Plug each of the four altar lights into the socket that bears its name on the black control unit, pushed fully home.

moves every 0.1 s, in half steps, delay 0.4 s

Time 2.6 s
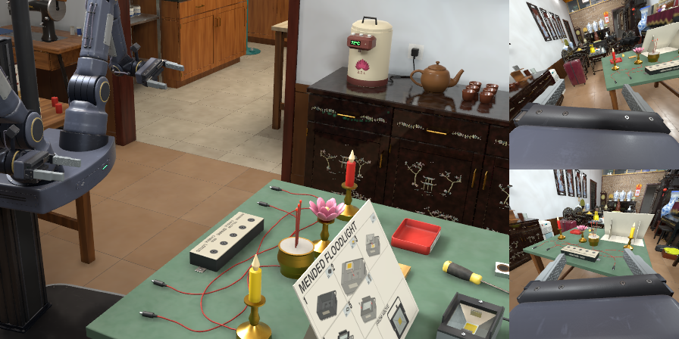C524 R388675640599507490490489401110e329593641 L433664823590507458458533416110e376588817

hold
B504500499
B515499495
B528498490
B541497486
B551496483
B558496480
B560495479
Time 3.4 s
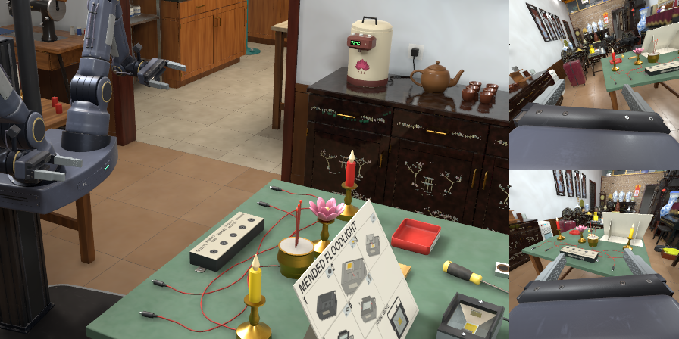C524 R392675638599507488489489401110e334593639 L439664820590507456457533416110e383588814

L500500500 B557495480
B552496482
B544497485
B533498489
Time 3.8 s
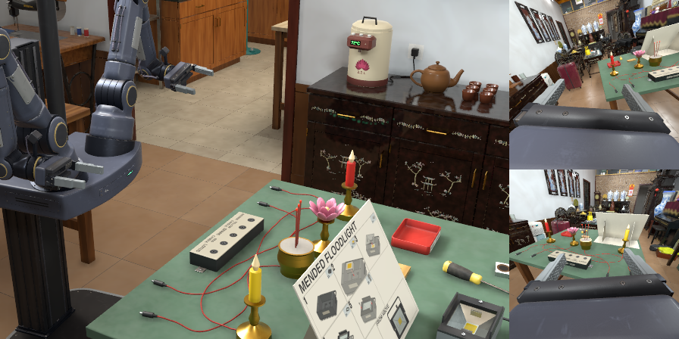C524 R410675626598507482483489402110e351593631 L468664805587507451452533419110e409588803

B518499494
hold
hold
hold
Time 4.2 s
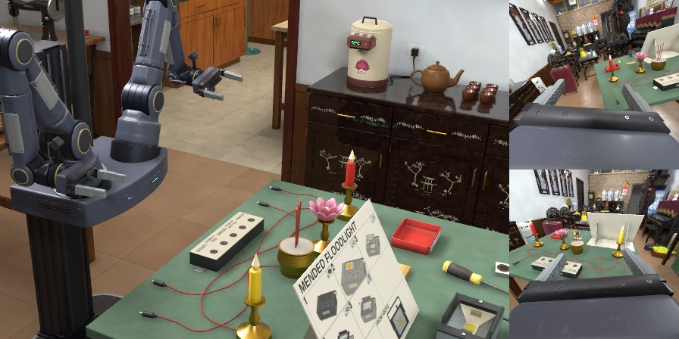C524 R423676616597507478479489403110e364593624 L489664792585507447448533421110e431588793

hold
R503502497501500504500 L502500500
R503504493502500510491
R504510491504500518500
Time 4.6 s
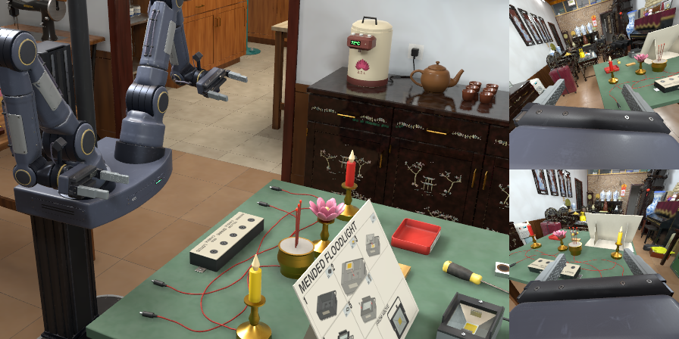C524 R423675616597507478478489403110e365593623 L489664792585507447448533421110e432588793

R507514486507502525483
R508516482509502531500
R510518479508502535492
R510520478508502537500
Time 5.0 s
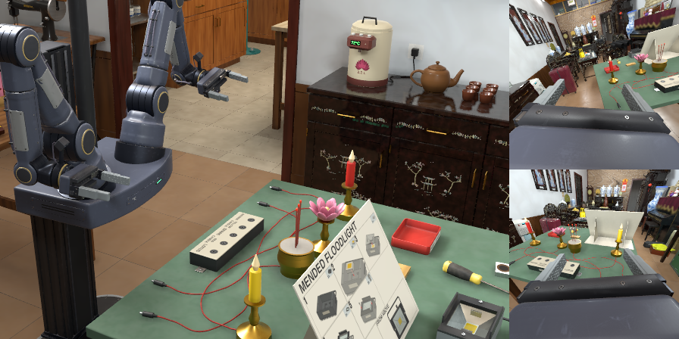C524 R424676614597512478479489403109e366592626 L490664792584507447448533421110e432588793

R508520480510502537491
R506518478510502537500
R506518478510502537492
R506518478508502537500
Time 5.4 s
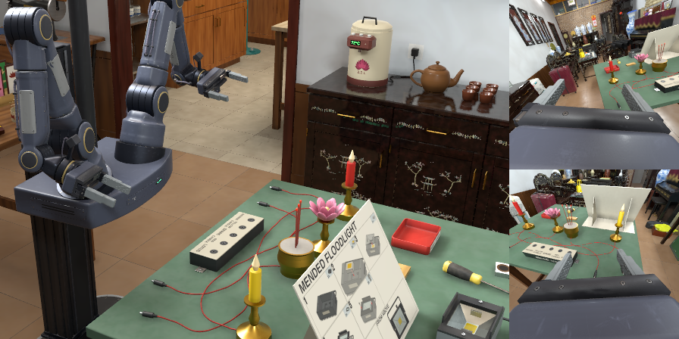C524 R426680611591536478480490402085e370584642 L490664792584507447448533421110e432588793

R506518480508502535492
R506516480510504537500
R506516480510504537492
R504516479510502537500
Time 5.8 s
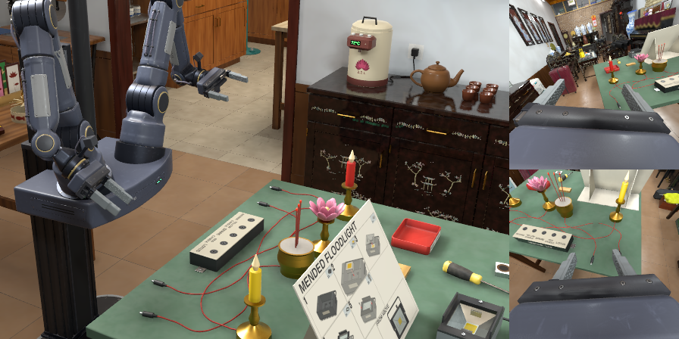C524 R428684606577561481482492402068e370582654 L490664792584507447448533421110e432588793

R504516479509502535491
R504514479509502535500
R502514481509502535493
R501514484507502533500
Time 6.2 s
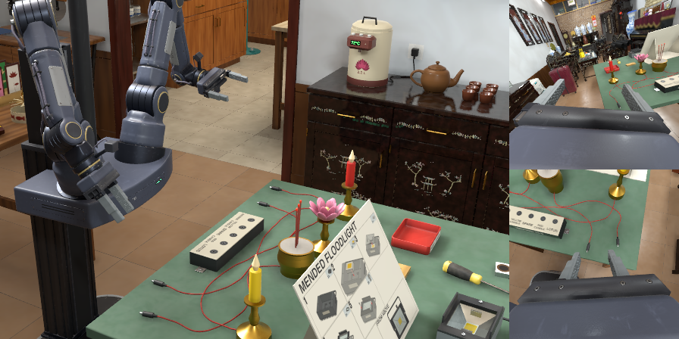C524 R430688601554583485483494402052e370582654 L490664792584507447448533421110e432588793

R503514483507502531500
R505516476507504533496e465552385
R510524469508504535500
R512532463507504533500
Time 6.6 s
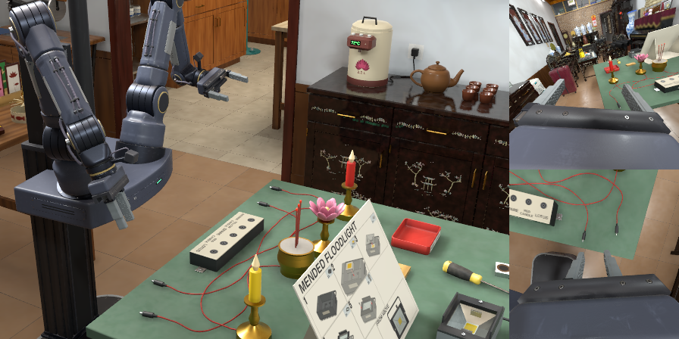C524 R431692597531595491483496401036e370584642 L490664792584507447448533421110e432588793

R517540464507502533500e557554412
R519542465507502533500e587540438
R523542464506500536500e599544446
R522542460508500535500e595556449
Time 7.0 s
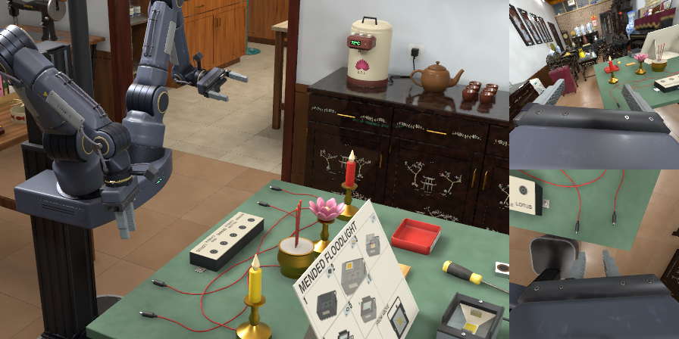C524 R433697591507600496482498402032e367598616 L490664792584507447448533421110e432588793

R524544458508502537500
R522544459508502535500
R520544461507502533500
R520542467507502531500
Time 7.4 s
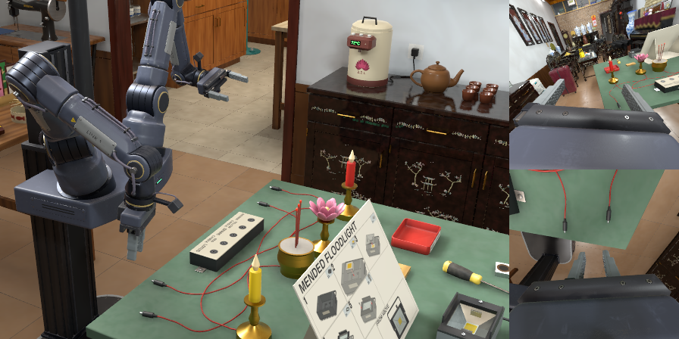C524 R437705584484599501482498402032e381605606 L490664792584507447448533421110e432588793

R515536474505500523500
R509528484503500516500
R502520491
R502512498
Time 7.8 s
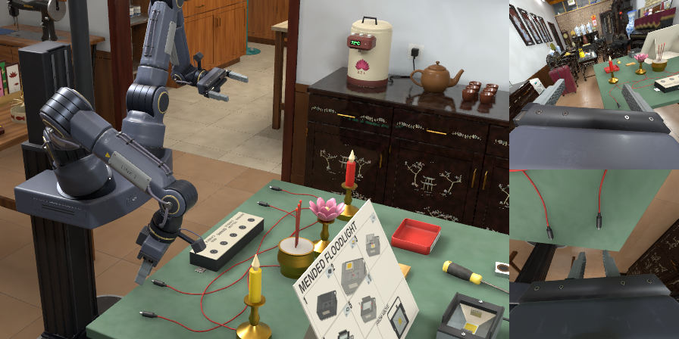C524 R443716574456589509480500402032e406626595 L490664792584507447448533421110e432588793

hold
hold
R498498500
hold
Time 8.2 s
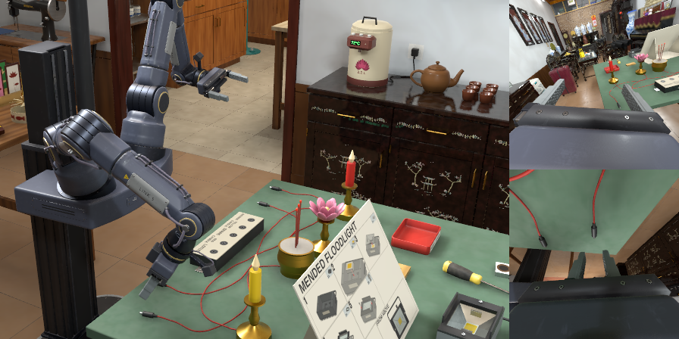C524 R445721571450586511480500402032e412633594 L490664792584507447448533421110e432588793

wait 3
R498498500
R496498501
hold
hold
R500506500
R502516500500502502500
R502530498500506502500
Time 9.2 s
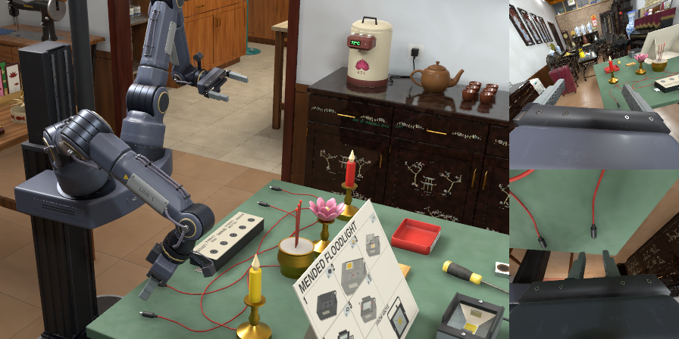C524 R445721571450586510480500402032e412633594 L490664792584507447448533421110e432588793

R503540497500508500500e508536490
R502544498500506500500
R500542500500504500500
R500534500
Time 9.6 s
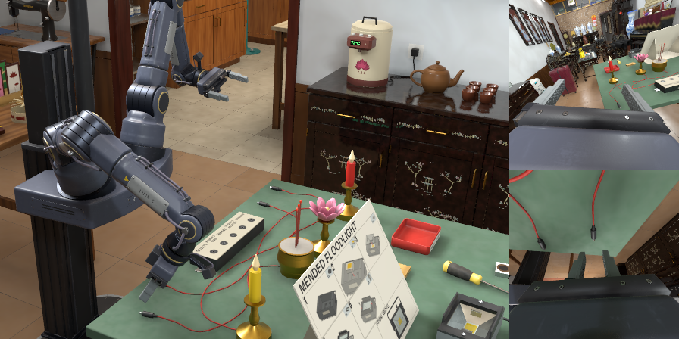C524 R445724571449585511479500402032e413636594 L490664792584507447448533421110e432588793

R500524500
R500514500
R500506500
hold
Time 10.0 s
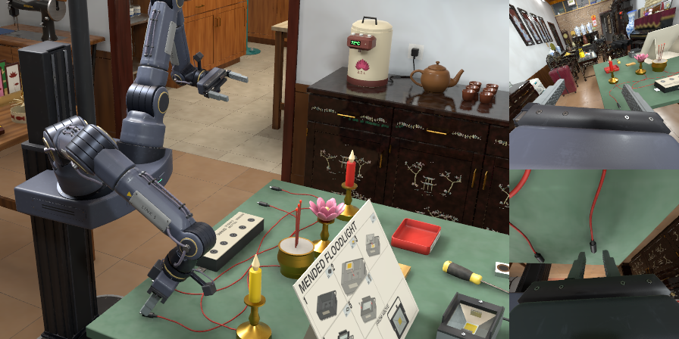C524 R445732570449585513475500403032e415642592 L490664792584507447448533421110e432588793

hold
hold
R498500502500500500468
hold
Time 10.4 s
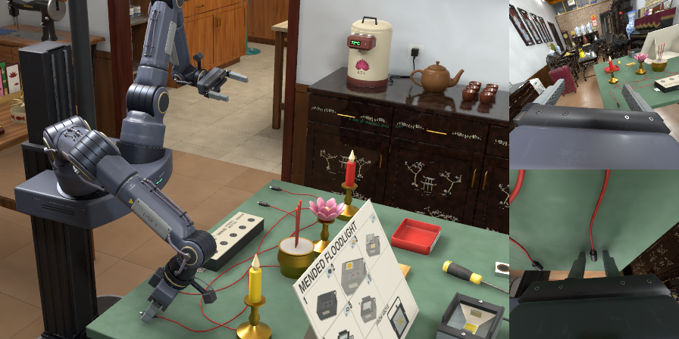C524 R446736570449585513474500403032e416645592 L490664792584507447448533421110e432588793

hold
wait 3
R498500500
hold
hold
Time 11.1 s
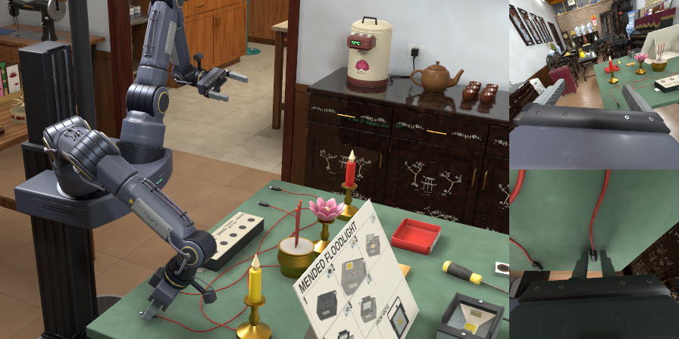C524 R446736570449585513474500403015e416644592 L490664792584507447448533421110e432588793

hold
R498492502499500496500
R501482504498500492500
R508468510495500487500
R521460520494500483500e483442514
R538456533493500477500e503422534
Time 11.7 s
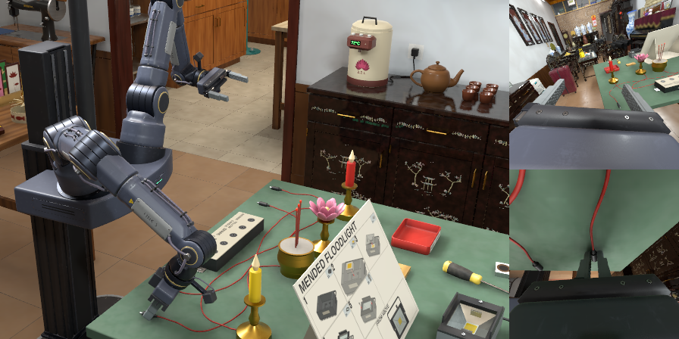C524 R446736570450585513474500403011e416645592 L490664792584507447448533421110e432588793

R555458547492502473500e522414553
R567464557492502471500e530418565
R577466563491500469500e536424572
R581468564491500469500e536436574
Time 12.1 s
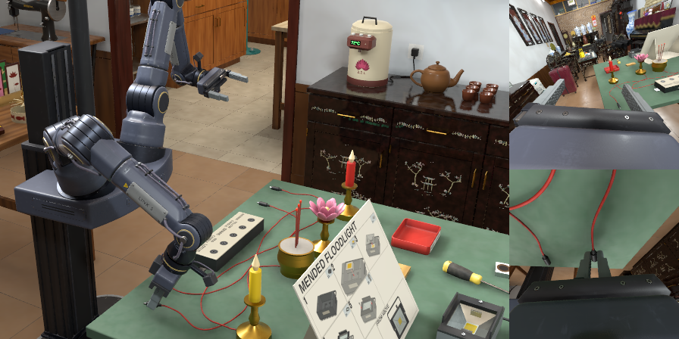C524 R451728575462592509475499403011e413631596 L490664792584507447448533421110e432588793

R584468566491500469500e533444577
R579470565491502469500e528452576
R581468564491502469500e527456576
R580470569491500469500e525462579
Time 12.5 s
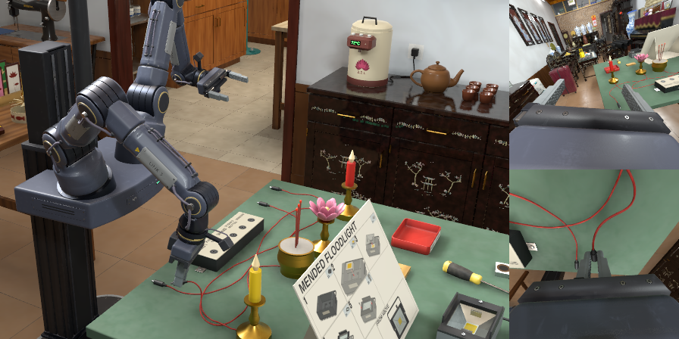C524 R467721588484599503474499404011e421614611 L490664792584507447448533421110e432588793

R577472573491500467500e522466581
R565480576491500469500e520472582
R558486582491500469500e518478586
R554492591491500469500e519482590
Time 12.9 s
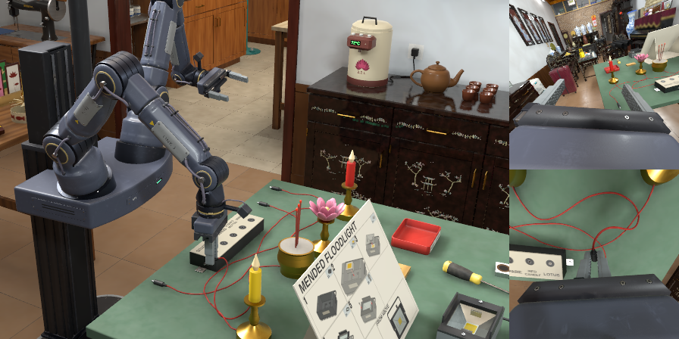C524 R486714603507600497473499404011e427605628 L490664792584507447448533421110e432588793

R549494594491502469500e518486592
R547494594489502470500e516494593
R544496593490500472500e513502589
R546496599491500469500e514508593
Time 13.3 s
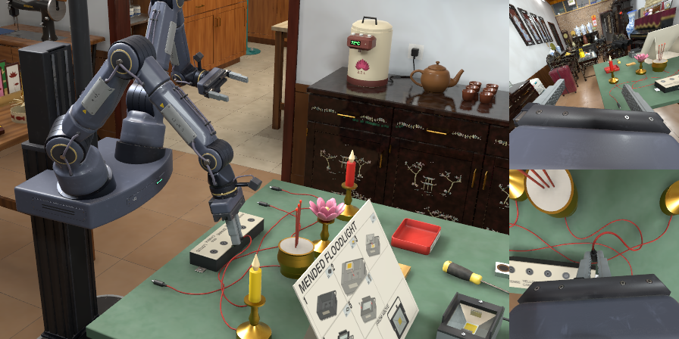C524 R499711621530595490472499404011e431600647 L490664792584507447448533421110e432588793

R545494595491500469500
R539494594491500469500
R530496592491500469500e506516568
R505498583492500471500e501508535
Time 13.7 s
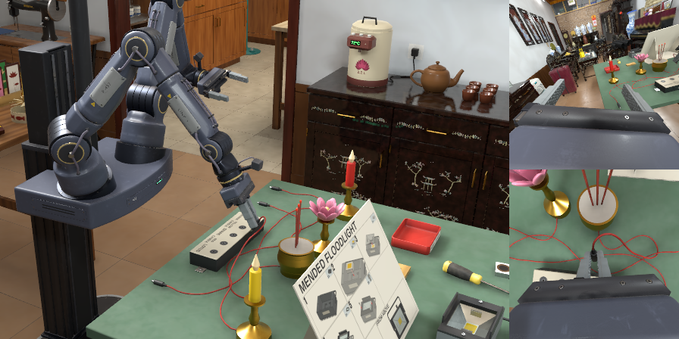C524 R509710640548586484471499404011e433599663 L490664792584507447448533421110e432588793

R480498578492500471500e500502508
R455502569492500473500e505502487
R445506557493500477500e514508479
R452508541496500480500e521516485
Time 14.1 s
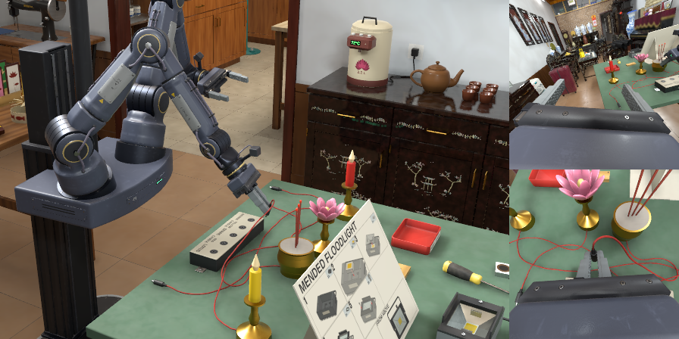C524 R517710660566572479471499404011e435602681 L490664792584507447448533421110e432588793

R465510526497500486500e523518493
R481510514498500492500e519516492
R491508506e514512489
Re507506492
